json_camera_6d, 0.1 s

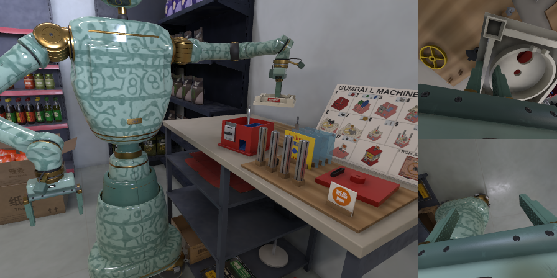R -448 226 714, -3 96 29, -86 13 -50, 110. L 311 -197 1087, -2 95 30, -38 27 -88, 19. Base. Camera 1143, 3 -96 -29
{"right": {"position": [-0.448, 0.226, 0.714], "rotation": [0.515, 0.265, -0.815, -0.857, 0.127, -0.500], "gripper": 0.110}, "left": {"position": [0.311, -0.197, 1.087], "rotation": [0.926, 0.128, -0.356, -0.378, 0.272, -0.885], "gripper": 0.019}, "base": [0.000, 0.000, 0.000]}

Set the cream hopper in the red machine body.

{"right": {"position": [-0.448, 0.226, 0.714], "rotation": [0.515, 0.264, -0.815, -0.857, 0.127, -0.500], "gripper": 0.110}, "left": {"position": [0.298, -0.199, 1.074], "rotation": [0.801, 0.196, -0.565, -0.598, 0.225, -0.769], "gripper": 0.000}, "base": [0.000, 0.000, 0.000]}
